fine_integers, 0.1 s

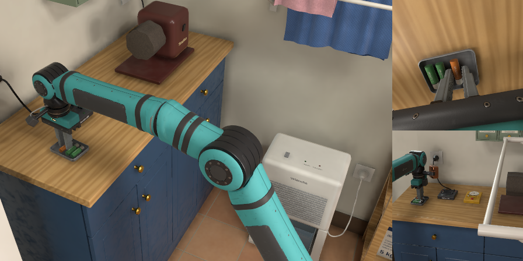R 744 559 21, 0 0 -100, 77 64 0, 17. Camera -355 552 906, 73 -28 -62, -33 -94 3
74385,55930,2141,13290,28420,-10,1745

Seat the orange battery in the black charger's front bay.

74342,56015,2160,13290,28420,-10,45
